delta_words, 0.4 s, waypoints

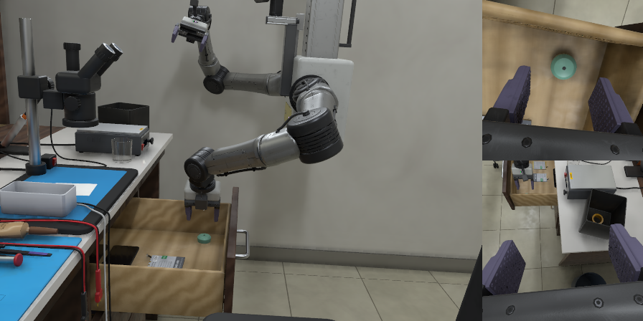R -191 9 1594, -14 56 -81, -97 -25 -1, 94. L -80 476 1127, 1 94 34, 100 -1 -1, 66. Base. Camera 565, 2 27 96, 100 -6 0

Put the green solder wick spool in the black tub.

R right 0 L right 5 down 69 away 13 tipleft 1 B500500500
